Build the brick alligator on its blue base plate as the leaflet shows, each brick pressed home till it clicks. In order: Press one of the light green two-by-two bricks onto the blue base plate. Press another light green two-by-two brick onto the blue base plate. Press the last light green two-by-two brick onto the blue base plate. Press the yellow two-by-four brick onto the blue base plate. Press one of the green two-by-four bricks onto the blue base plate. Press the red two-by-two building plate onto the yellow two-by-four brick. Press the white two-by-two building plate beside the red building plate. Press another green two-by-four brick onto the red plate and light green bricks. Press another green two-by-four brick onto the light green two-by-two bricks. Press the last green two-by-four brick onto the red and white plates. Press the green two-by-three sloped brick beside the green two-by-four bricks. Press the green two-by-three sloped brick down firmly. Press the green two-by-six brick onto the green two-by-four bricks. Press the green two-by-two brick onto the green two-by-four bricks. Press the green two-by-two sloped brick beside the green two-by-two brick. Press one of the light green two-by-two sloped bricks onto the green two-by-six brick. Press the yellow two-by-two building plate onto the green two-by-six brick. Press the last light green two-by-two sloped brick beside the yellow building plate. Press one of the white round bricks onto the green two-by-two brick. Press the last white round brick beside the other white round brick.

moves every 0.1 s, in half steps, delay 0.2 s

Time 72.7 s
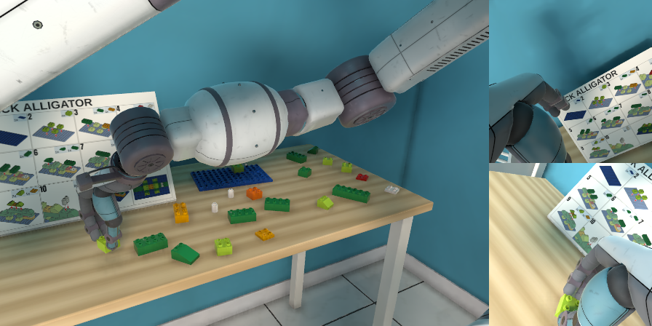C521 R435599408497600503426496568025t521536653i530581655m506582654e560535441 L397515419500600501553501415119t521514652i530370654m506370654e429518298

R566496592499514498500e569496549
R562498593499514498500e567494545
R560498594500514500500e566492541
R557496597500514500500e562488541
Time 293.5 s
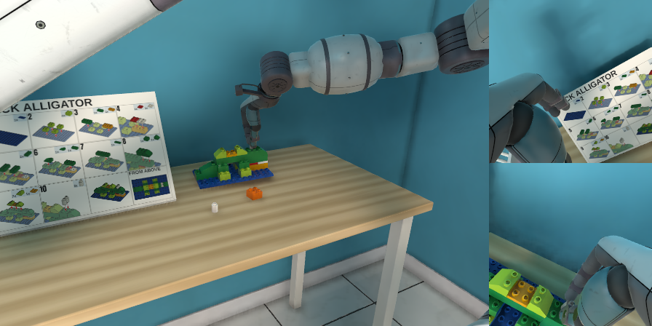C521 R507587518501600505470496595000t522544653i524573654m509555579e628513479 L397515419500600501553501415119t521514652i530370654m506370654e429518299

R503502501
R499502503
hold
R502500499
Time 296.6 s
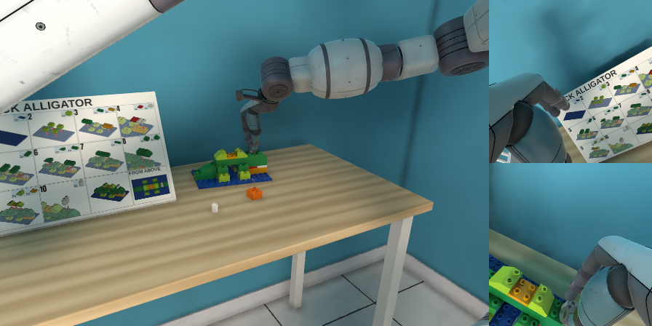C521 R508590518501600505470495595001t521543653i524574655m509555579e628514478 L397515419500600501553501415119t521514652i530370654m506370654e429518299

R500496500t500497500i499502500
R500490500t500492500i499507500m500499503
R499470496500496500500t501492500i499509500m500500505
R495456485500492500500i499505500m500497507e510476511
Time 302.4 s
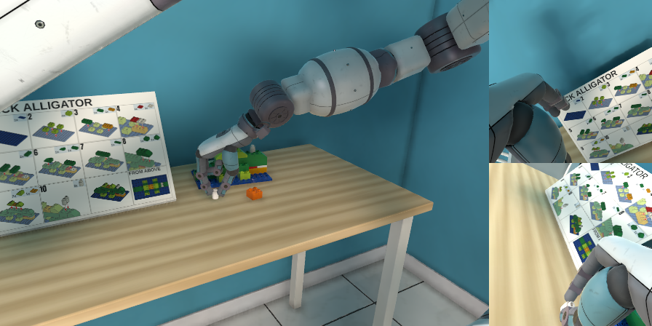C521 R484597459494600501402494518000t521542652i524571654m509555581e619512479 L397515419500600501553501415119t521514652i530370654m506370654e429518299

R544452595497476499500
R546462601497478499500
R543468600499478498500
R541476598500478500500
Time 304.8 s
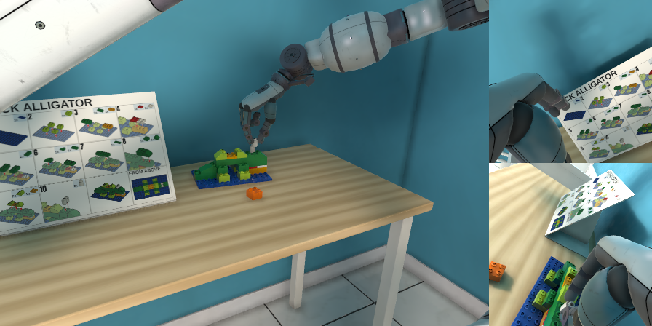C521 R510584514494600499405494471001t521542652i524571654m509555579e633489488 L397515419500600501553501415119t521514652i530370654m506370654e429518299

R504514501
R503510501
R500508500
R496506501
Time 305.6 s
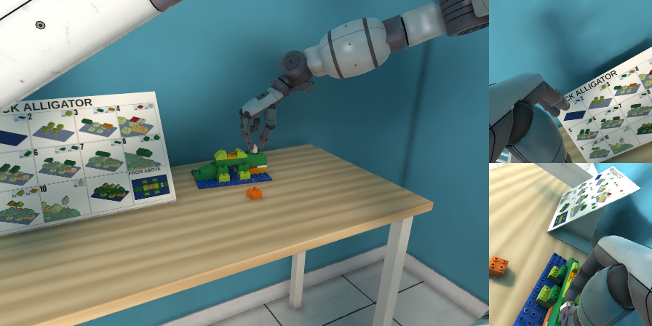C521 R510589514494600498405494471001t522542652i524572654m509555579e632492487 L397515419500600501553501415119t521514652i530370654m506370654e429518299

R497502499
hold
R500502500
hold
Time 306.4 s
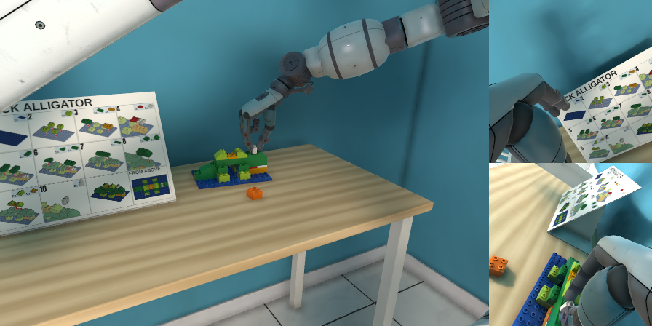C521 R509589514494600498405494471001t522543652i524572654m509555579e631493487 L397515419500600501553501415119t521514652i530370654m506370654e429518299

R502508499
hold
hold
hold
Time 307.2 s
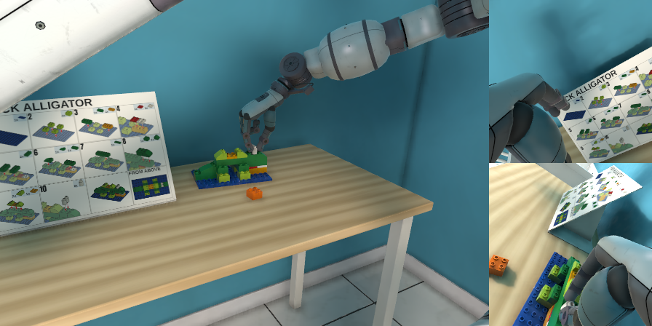C521 R509590514494600498405494471001t522543652i524572654m509555579e631493487 L397515419500600501553501415119t521514652i530370654m506370654e429518299

Re501486504
hold
R501504497
hold
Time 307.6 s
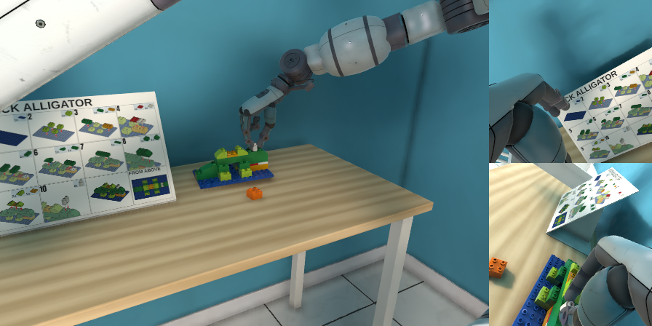C521 R510588514494600499405494471001t522543652i524572654m509555579e632491488 L397515419500600501553501415119t521514652i530370654m506370654e429518299

hold
hold
hold
R501494497501500496500
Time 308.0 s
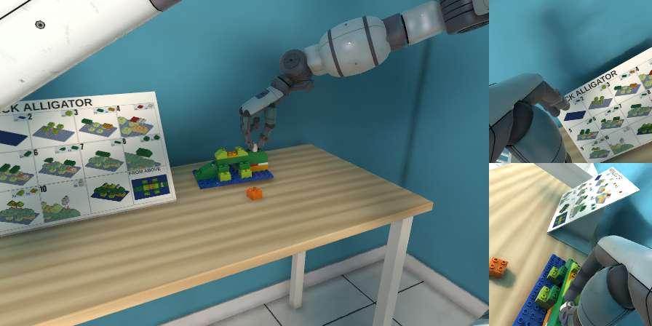C521 R510588514494600498405494471001t522542652i524572654m509555579e632491488 L397515419500600501553501415119t521514652i530370654m506370654e429518299

R501490496499500492500
R503490497500500494500
R506494500
R504500501
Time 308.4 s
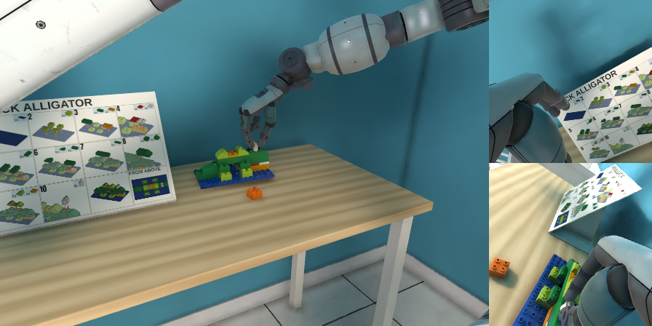C521 R510587514498600498404497471001t522543652i524572654m509555579e631490488 L397515419500600501553501415119t521514652i530370654m506370654e429518299

R499502503
R496504499
R496504499
hold
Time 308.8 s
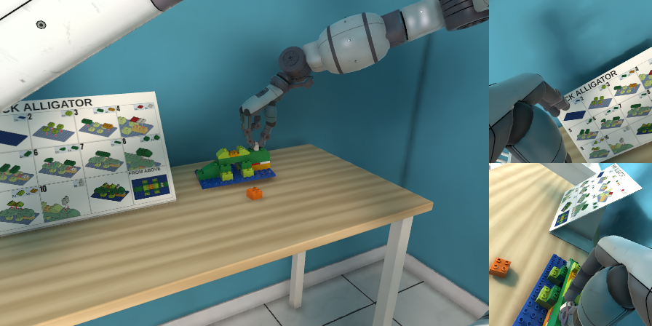C521 R510587514498600499404498471001t522542652i524572654m509555579e631489488 L397515419500600501553501415119t521514652i530370654m506370654e429518299

R499500503
R498500501
hold
R497502499
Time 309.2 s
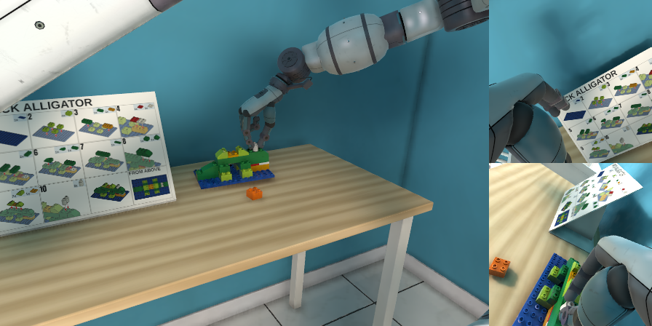C521 R510588514498600499404498471001t522542652i524572654m509555579e631490488 L397515419500600501553501415119t521514652i530370654m506370654e429518299

R500502500
hold
R498500501
R500500500
R502502499
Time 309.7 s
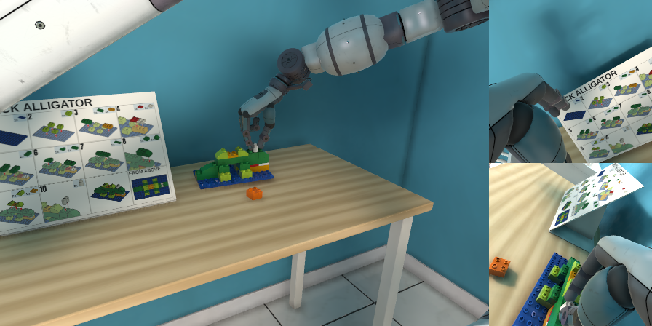C521 R510588514498600498404498471001t522542652i524572654m509555579e630490488 L397515419500600501553501415119t521514652i530370654m506370654e429518299

R502504499
R500504500
R500502500
hold
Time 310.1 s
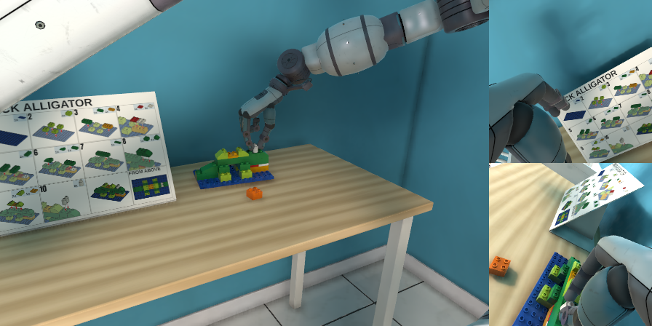C521 R510589514498600499404498471001t522542652i524572654m509555579e630490488 L397515419500600501553501415119t521514652i530370654m506370654e429518299

hold
R500498500
R500496500
R500490500
R502484499
hold
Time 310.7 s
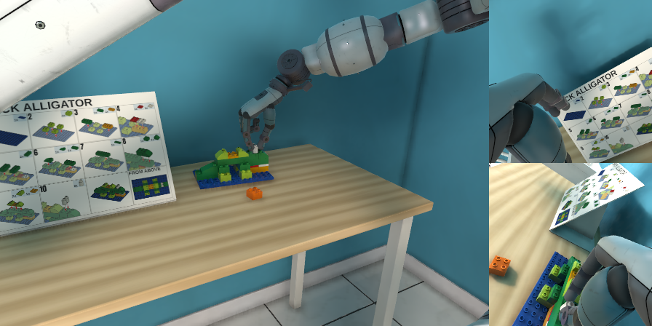C521 R510589514498600499404498471001t522543652i524572654m509555579e630491488 L397515419500600501553501415119t521514652i530370654m506370654e429518299

hold
R500500500
hold
hold
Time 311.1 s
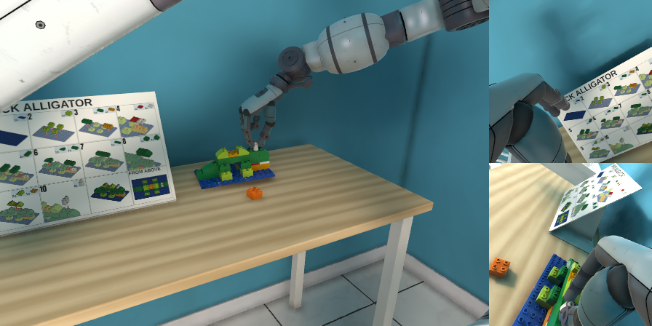C521 R510587514498600499404498471001t522542652i524572654m509555579e631489488 L397515419500600501553501415119t521514652i530370654m506370654e429518299

hold
R501494497501498497500
R501488496503498495500
R501486497503500495500
R504492499
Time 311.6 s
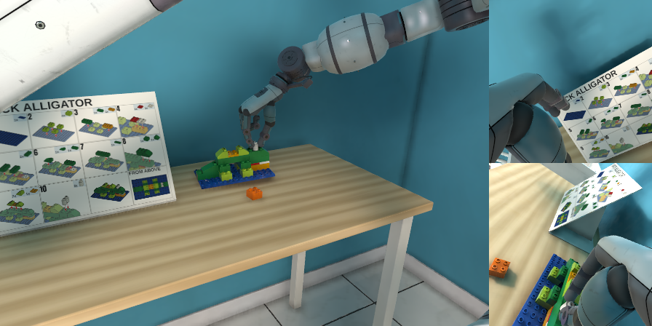C521 R510587514499600499405498470001t522543652i524572654m509555579e631489488 L397515419500600501553501415119t521514652i530370654m506370654e429518299

R503500501
R501504502
R496504499
Re494494502
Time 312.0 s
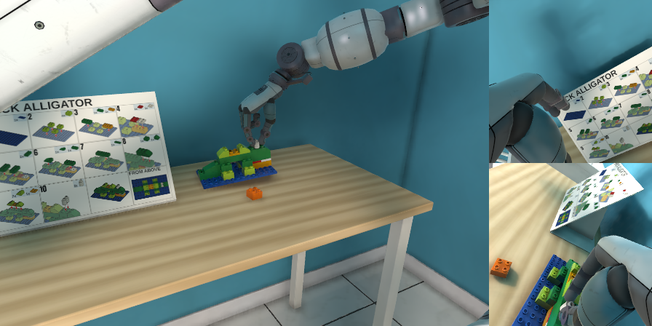C521 R511585514501600500405501470001t522543652i524572654m509555579e631487489 L397515419500600501553501415119t521514652i530370654m506370654e429518299

R498502501
hold
R500502500
R497500499
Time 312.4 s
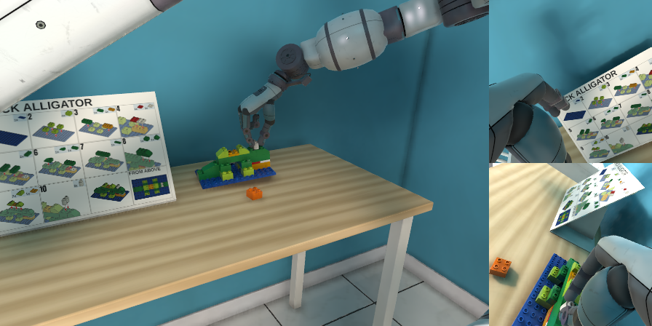C521 R510586514501600500405501470001t522543652i524572654m509555579e630487489 L397515419500600501553501415119t521514652i530370654m506370654e429518299

hold
R498502501
hold
R498502501
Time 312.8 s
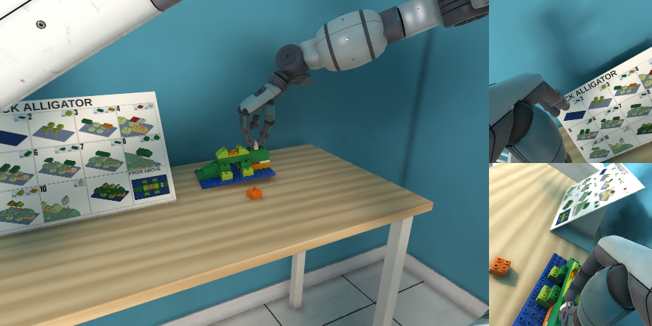C521 R510586514501600500405501470001t522543652i524572654m509555579e629487489 L397515419500600501553501415119t521514652i530370654m506370654e429518299

R500500500
R502502499
R503502501
R503504501
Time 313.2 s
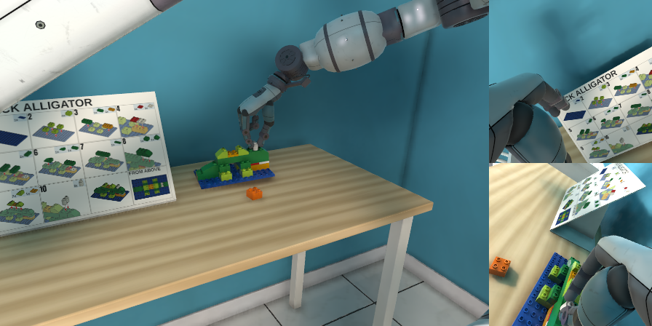C521 R510587514501600500405501470001t522543652i524572654m509555579e629488489 L397515419500600501553501415119t521514652i530370654m506370654e429518299

hold
hold
hold
hold
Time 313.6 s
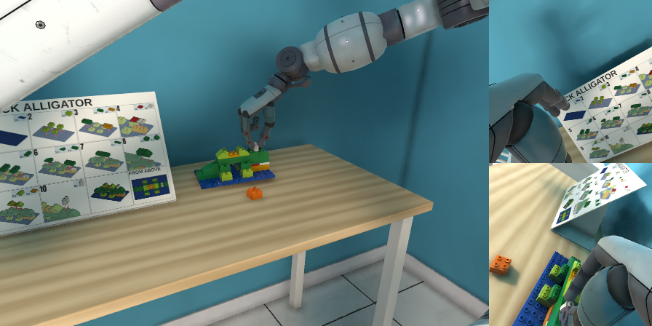C521 R510588514501600500405501470001t522543652i524572654m509555579e629488489 L397515419500600501553501415119t521514652i530370654m506370654e429518299

hold
hold
R500496500
R500490500
R499486498
R499488498
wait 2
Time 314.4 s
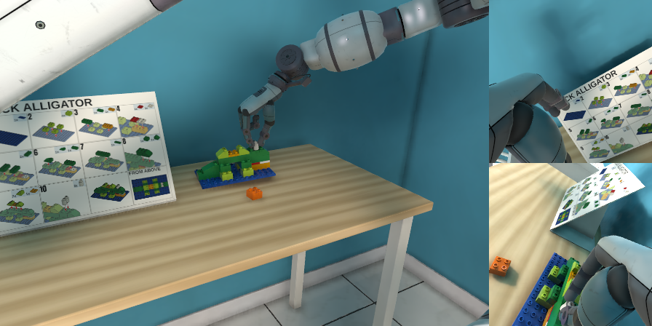C521 R510586514501600500404501470001t522543652i524572654m509555579e630487489 L397515419500600501553501415119t521514652i530370654m506370654e429518299

hold
R499494498501500497500
R501488496503500495500
R501486497503500495500
R504494499
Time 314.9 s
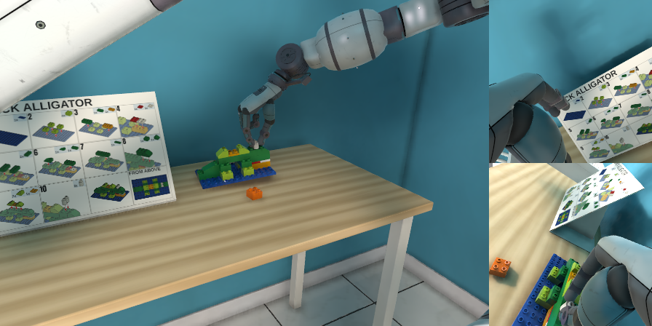C521 R510585514501600500405501470001t522543652i524572654m509555579e630487489 L397515419500600501553501415119t521514652i530370654m506370654e429518299

R503500501
R501504502
R496504501
hold
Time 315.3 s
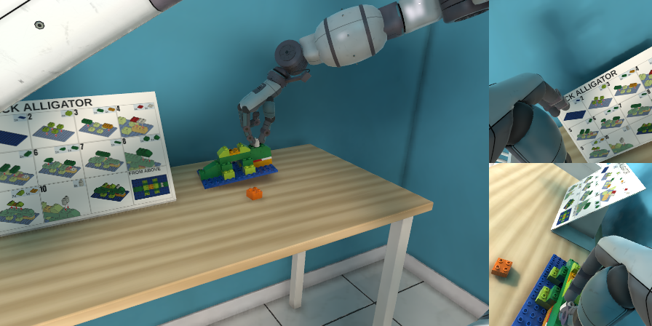C521 R511584513504600501405504470001t522543652i524572654m509555579e630485490 L397515419500600501553501415119t521514652i530370654m506370654e429518299

R498502501
hold
R498502501
R497500499
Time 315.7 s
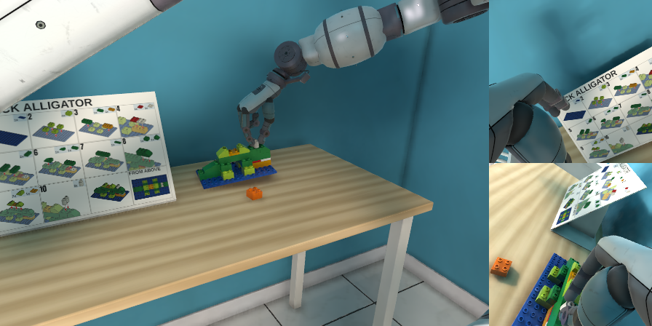C521 R510585514504600501405504470001t522543652i524572654m509555579e629485490 L397515419500600501553501415119t521514652i530370654m506370654e429518299

hold
R500500500
hold
R498502501
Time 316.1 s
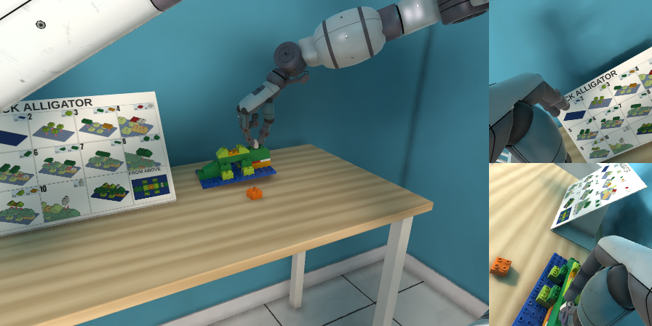C521 R510585514504600501405504470001t522543652i524572654m509555579e629486489 L397515419500600501553501415119t521514652i530370654m506370654e429518299

R500502500
R502502499
R504502499
R502504499
hold
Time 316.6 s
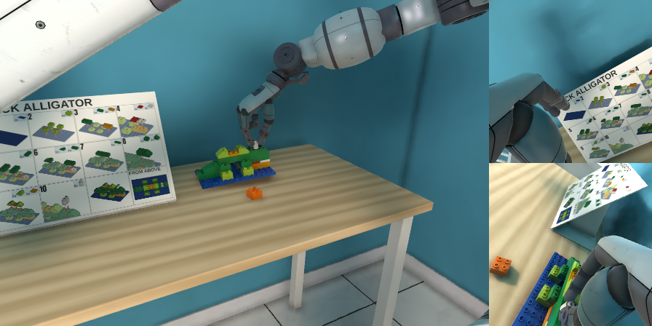C521 R510586514504600501405504470001t522543652i524572654m509555579e629486489 L397515419500600501553501415119t521514652i530370654m506370654e429518299

hold
hold
hold
R500496500
R500490500
